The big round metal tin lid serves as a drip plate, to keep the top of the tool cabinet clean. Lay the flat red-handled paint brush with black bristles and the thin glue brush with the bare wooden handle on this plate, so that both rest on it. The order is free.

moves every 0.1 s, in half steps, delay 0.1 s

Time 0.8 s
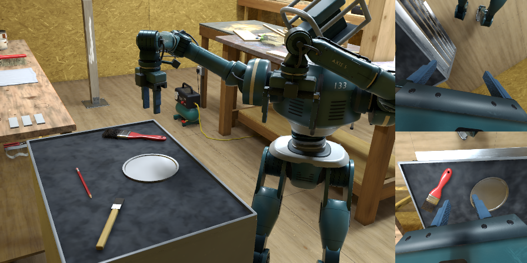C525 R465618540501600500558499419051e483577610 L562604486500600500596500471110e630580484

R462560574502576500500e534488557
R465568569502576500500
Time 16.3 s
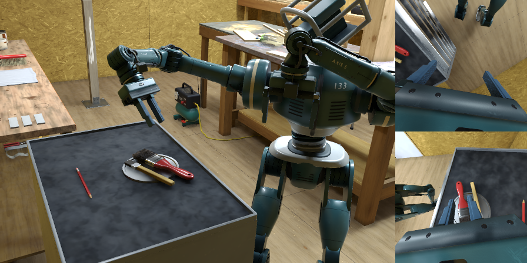C525 R474614506552575458437500422029e476589596 L562604487500600500596500471110e630580484

hold
hold
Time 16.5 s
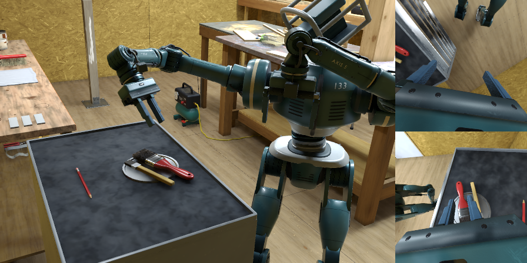C525 R474614506552575458437500422029e476589596 L562604487500600500596500471110e630580484

hold
hold
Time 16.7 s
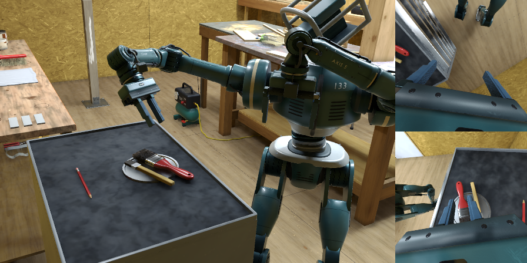C525 R474614506552575458437500422029e476589596 L562604487500600500596500471110e630580484

hold
hold
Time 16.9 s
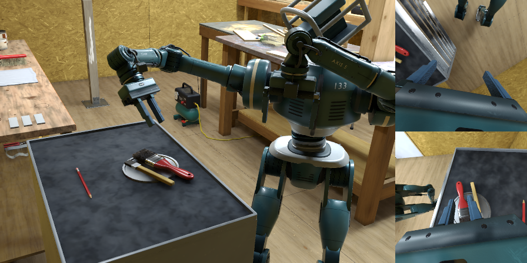C525 R474614506552575458437500422029e476589596 L562604487500600500596500471110e630580484

done
